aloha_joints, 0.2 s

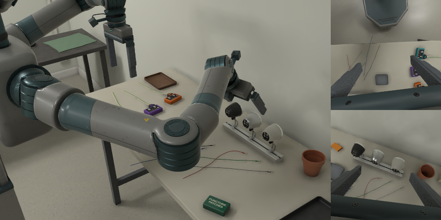R joints 76 71 -70 107 71 -61 30, 693 -440 267, 63 13 -77, 16 -99 -4, 128. L joints 106 8 -79 109 -71 97 -77, 438 -63 369, 0 0 -100, 0 100 0, 128. Torso joints 741. Camera -169 -1181 912, 50 71 -50, 79 -61 -7
[1.848, 0.147, -1.384, 1.906, -1.236, 1.689, -1.338, 1.00, 1.322, 1.246, -1.224, 1.869, 1.234, -1.059, 0.521, 1.00, 0.741]

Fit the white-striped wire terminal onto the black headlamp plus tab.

[1.849, 0.148, -1.383, 1.905, -1.234, 1.690, -1.339, 1.00, 1.371, 1.208, -1.244, 1.811, 1.284, -1.244, 0.515, 1.00, 0.740]
